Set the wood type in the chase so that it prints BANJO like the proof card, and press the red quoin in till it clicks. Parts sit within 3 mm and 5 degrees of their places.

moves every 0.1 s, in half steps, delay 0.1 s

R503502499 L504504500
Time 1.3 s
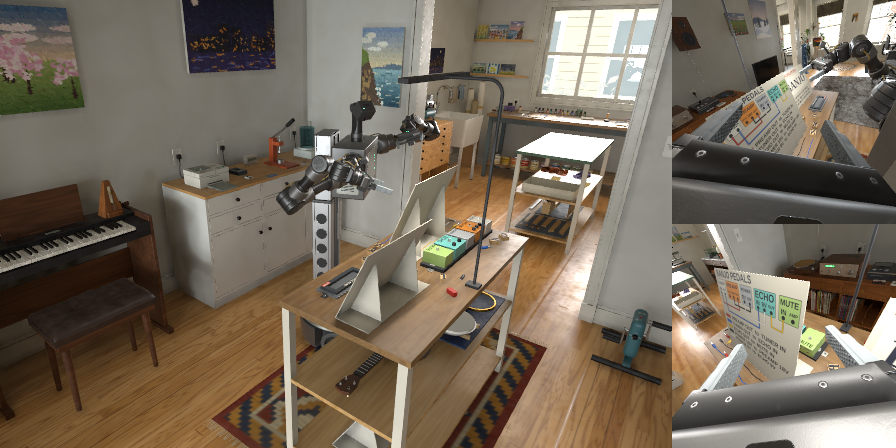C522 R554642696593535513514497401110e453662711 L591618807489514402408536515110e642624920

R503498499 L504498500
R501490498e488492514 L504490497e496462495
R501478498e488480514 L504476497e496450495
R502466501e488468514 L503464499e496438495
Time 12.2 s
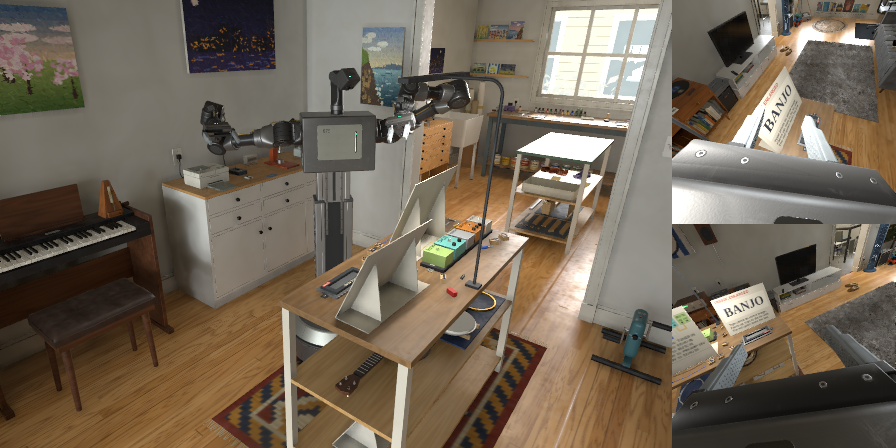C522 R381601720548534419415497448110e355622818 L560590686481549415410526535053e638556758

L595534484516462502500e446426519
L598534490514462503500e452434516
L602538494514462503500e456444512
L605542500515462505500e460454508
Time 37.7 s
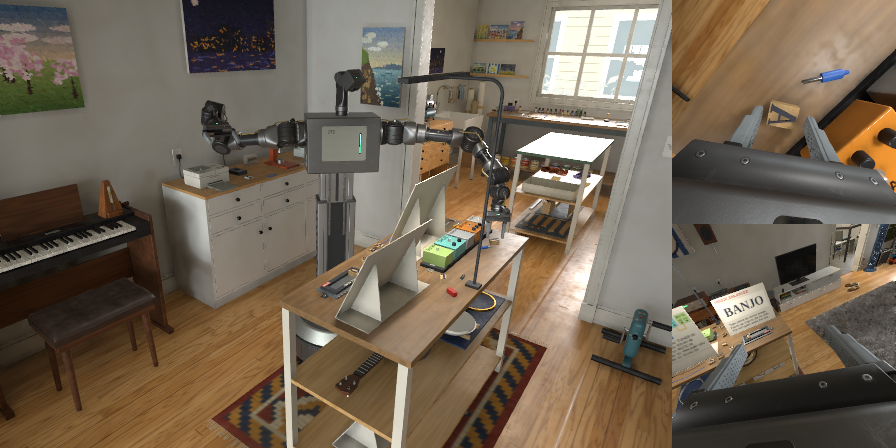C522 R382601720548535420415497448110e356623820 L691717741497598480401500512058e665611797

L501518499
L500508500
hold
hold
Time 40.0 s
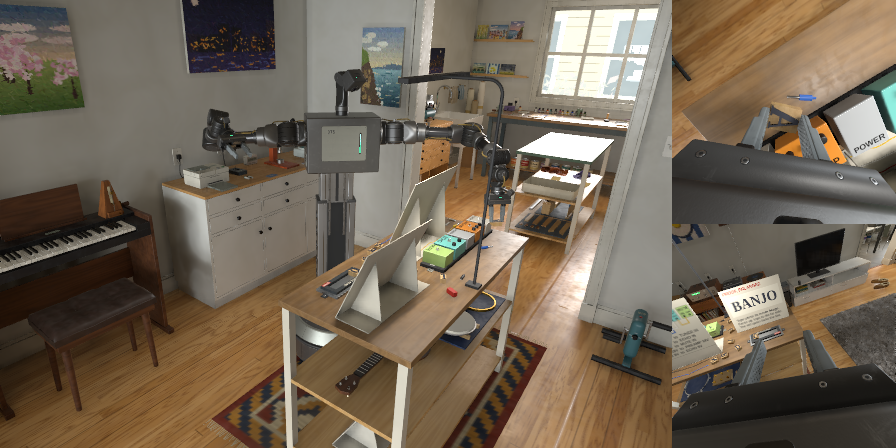C522 R408611694559540430425497434053e349615797 L686692732504597478402500482041e666606803

R583532418504486504500 L478456460499458501500
R583532418504486504500 L475456463500458500500
R583530418503486503500 L471454461500458500500
R583532418503488503500 L468454461500460500500
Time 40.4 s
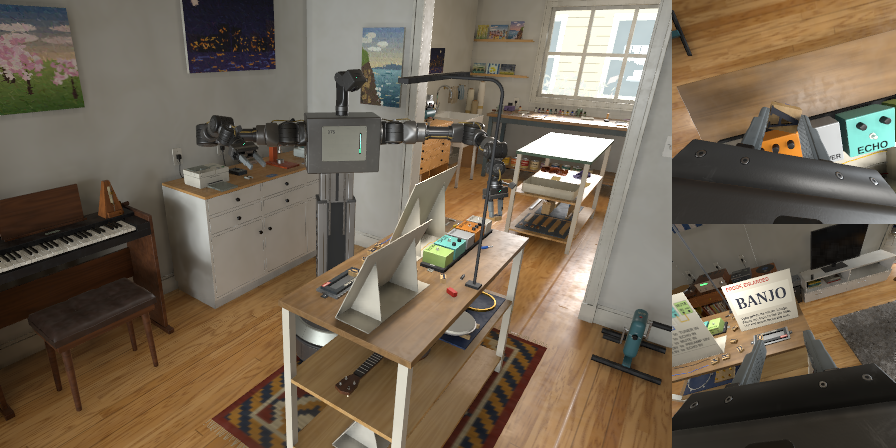C522 R424617677565543438432497427053e348606775 L681682725510597479411500454041e666604798

R587536423504488504500e531466385 L463452464500460500500
R592540431504488504500e538466389 L460452467501458501500
R596542447504488507500 L455452468503458503500e487452443
R603548463505490509500 L451452469503458503500e483442442
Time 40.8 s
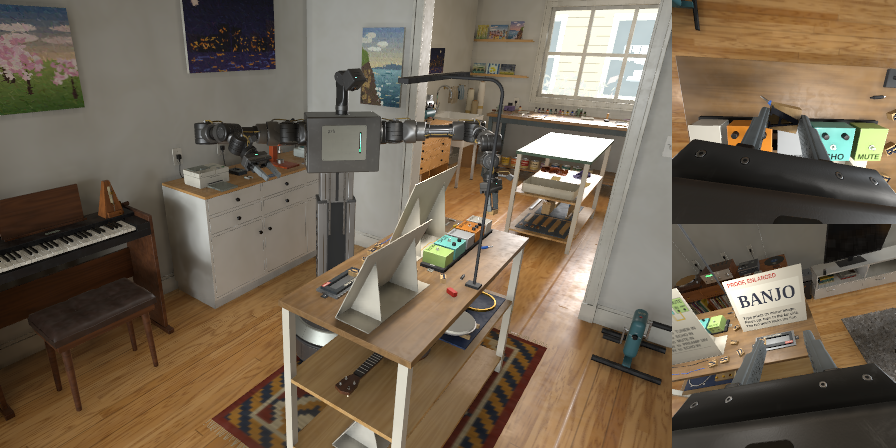C522 R442624662569547445439498421053e354600752 L673672718515597483428499430041e664599790

R605554483507492510500 L448450472503458503500e480442444
R605558500508494512500 L443450472503458503500e474438441
R600560521508494512500 L438450473504460504500e469430441
R600560535510496513500 L434448474503458506500e463426444
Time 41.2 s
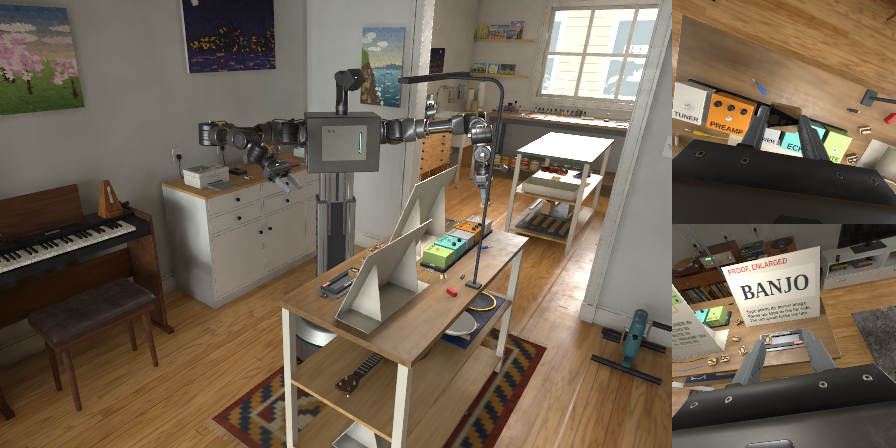C522 R463635659568555452444498417053e364596733 L662661712518598490451499413041e661588778

R594558546510498513500 L434448477503458506500e460428450
R591558552510500513500 L431448477503460506500e454424452
R589558556510500513500 L430450476501460507500e447418453
R591560557508498514500 L428448474501458507500e444424459
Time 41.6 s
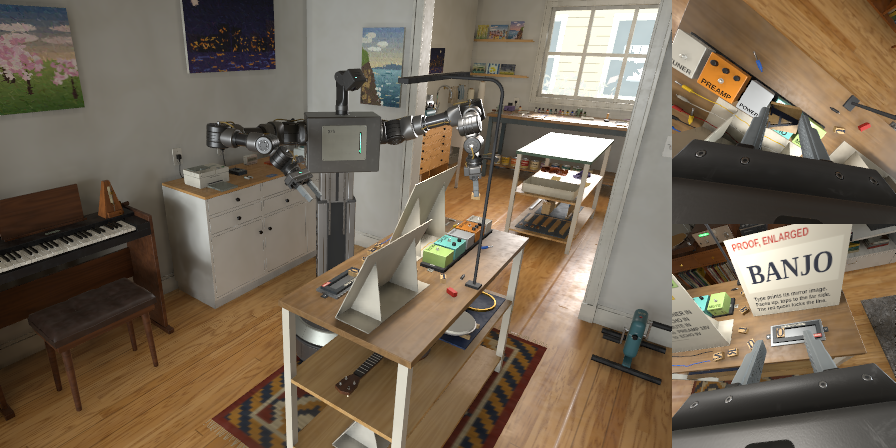C522 R482646669564564457445499417053e376595718 L648650707516599496478500402041e653574768

R591558554508498514500 L428448474501458507500e443430463
R591558554510500513500 L430450476501460507500e446440466
R592558556510500513500 L433452476500460506500e444444470
R591558557508498514500 L435454479500458506500e447452473
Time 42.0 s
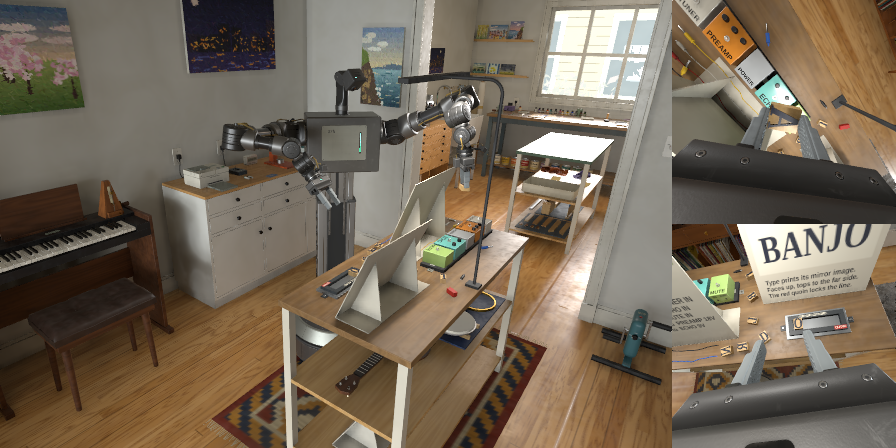C522 R500658680558572462445499416053e396594703 L633639702512599501507500400041e641560760

R589558556508498514500 L438458482498458504500e450458476
R589558556510498513500 L440460483500458503500e450458479
R589560556510500513500 L444466485500458503500e454464481
R589556553508500514500 L448470486501460501500e458472482
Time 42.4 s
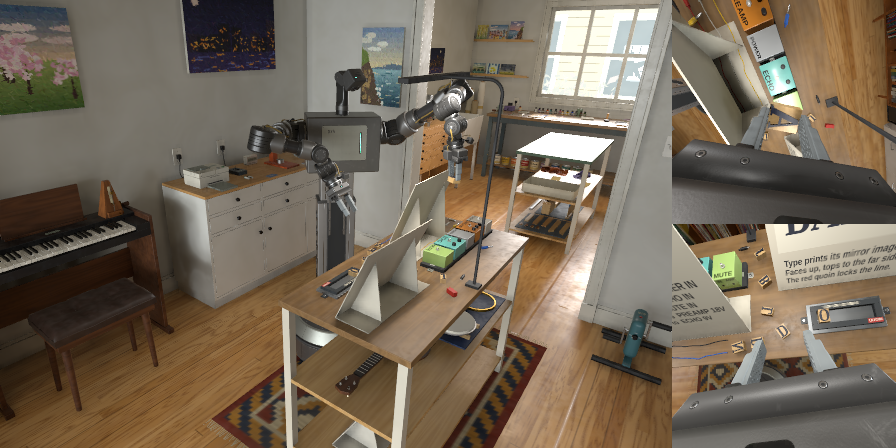C522 R519669691551579467447499415053e424594693 L621630698510599503536500407041e631551755

R589556556508498514500 L454474489500460500500e457472483
R589558556508498514500 L458478493501460499500e456472486
R589558556510500513500 L459480498503458497500e458476488
R586558556510500513500 L460484499503458497500e455476488
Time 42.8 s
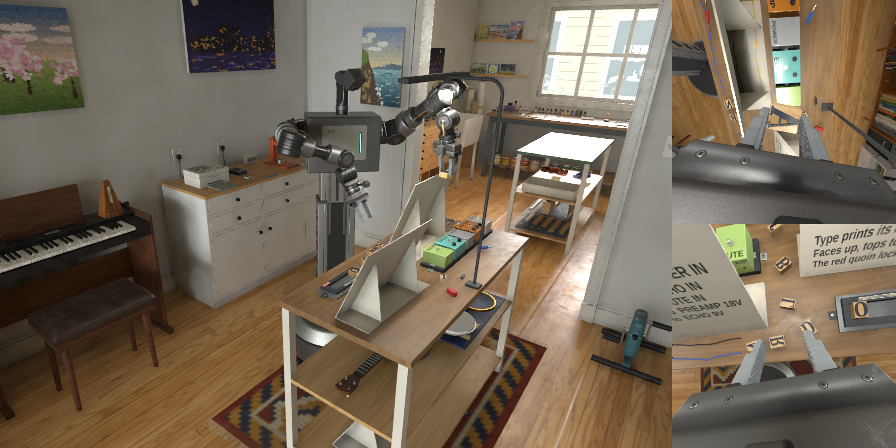C522 R537681702543586472447499415053e454597692 L611625696509599507561500421041e622545751

R575562556507496510500 L467488501504460496500e461482488
R562566554504494507500 L469492502504460496500e466488485
R537570548503492503500 L470496504506460497500e465486486
R515570539499492499500 L472496505506460497500e465486489
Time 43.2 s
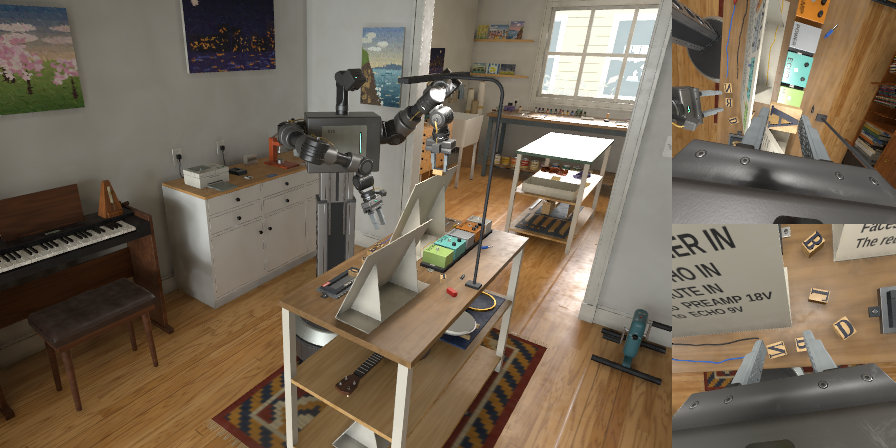C522 R551693713538590478450500414053e476605697 L605622697509599512581500442041e615542748

R498570532497490494500 L474496505506462497500e471490489
R491566531496490493500 L474496505506466497500e473492489
R490554524497492494500 L482498504504476499500e476492492
R494542517499494496500 L489500503504484499500e480492497
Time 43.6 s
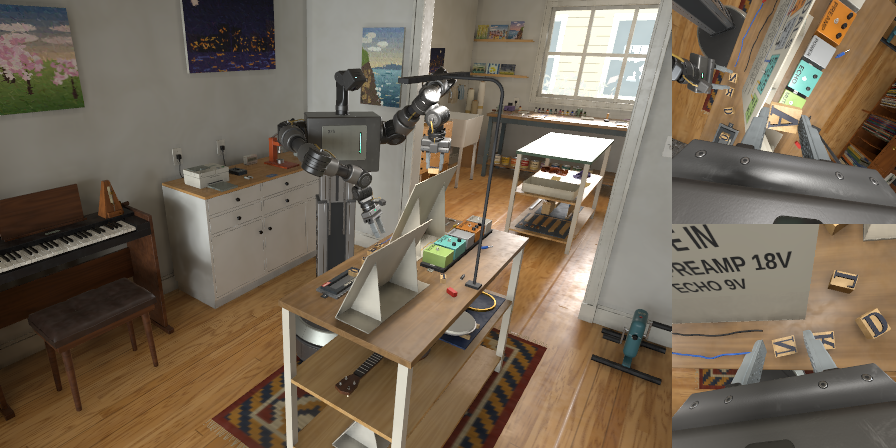C522 R551707719542588478455500411053e479616699 L599621697507598518593500464041e609540746

R498524510 L497502503503492500500e489494500
L500502500
hold
R500502500
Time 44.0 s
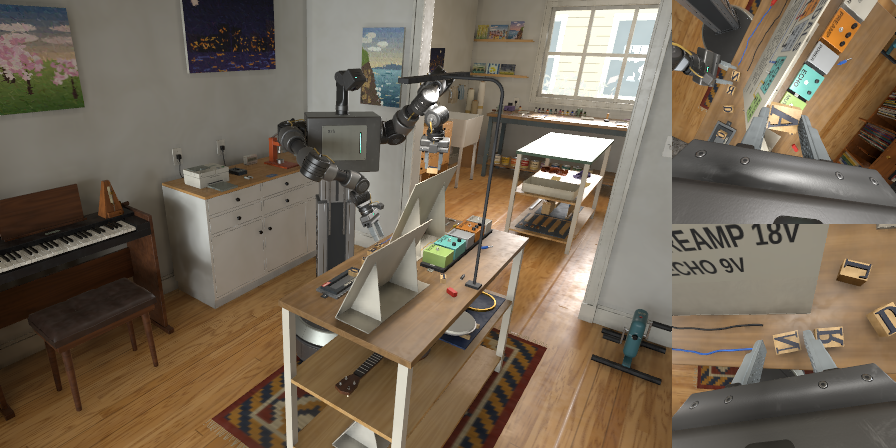C522 R551711721544587479457500410053e477622699 L598621698506598520595500469041e607540746

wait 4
R501504499 L500500503
L498500504
hold
hold
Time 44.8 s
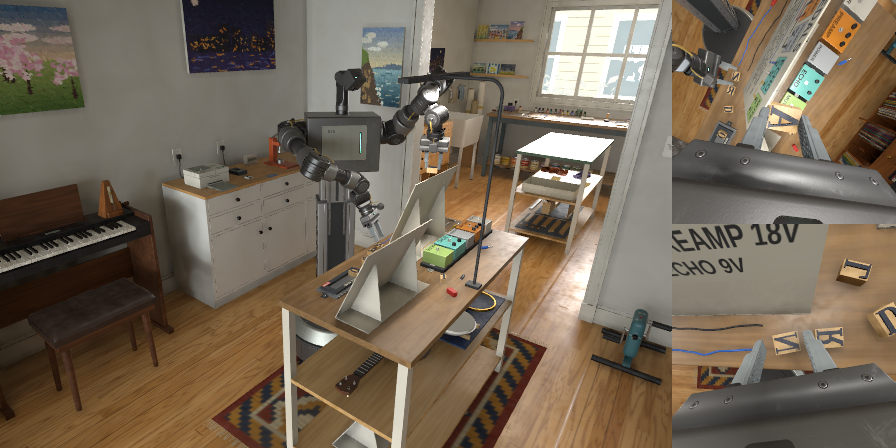C522 R551711721544588479457500410053e477622699 L598620698506598520595500469041e607540746

hold
R500512500
R501524499
R501532499
R501534499
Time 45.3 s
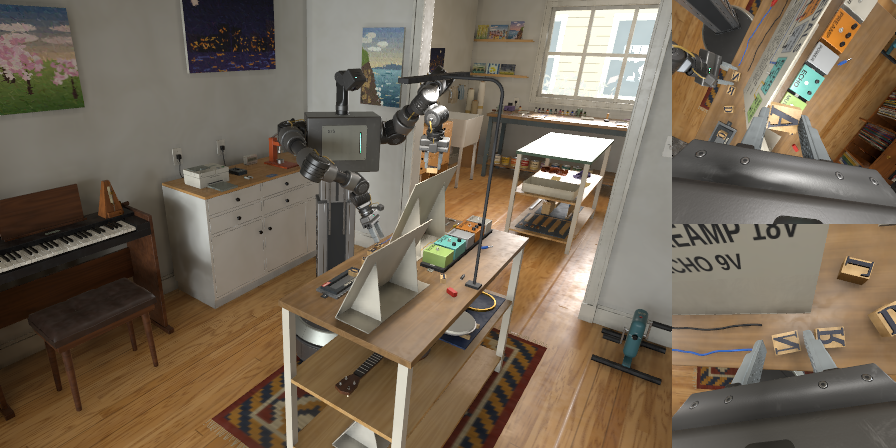C522 R551713721544588479457500410053e477623699 L598620698506598520595500469041e607540746

R501530499
R500526500500502500500
R500516500
hold
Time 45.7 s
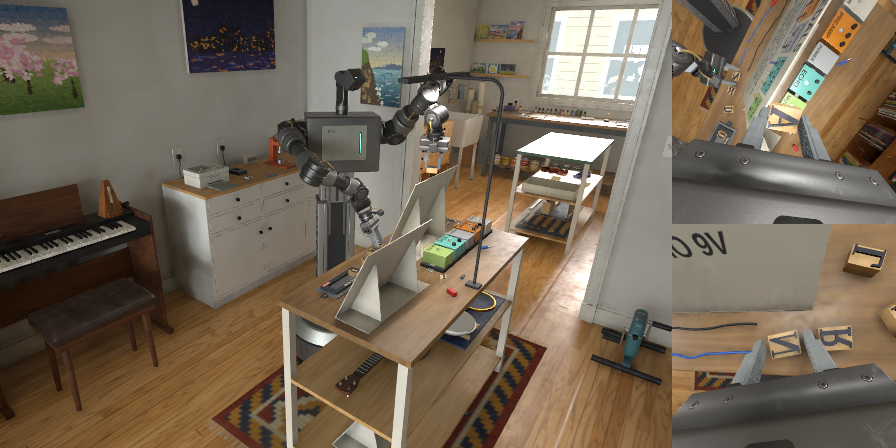C522 R551718720543588479456500410053e477628700 L598620698506598520595500469041e607540746

L501502501
hold
hold
R501502499500500500478
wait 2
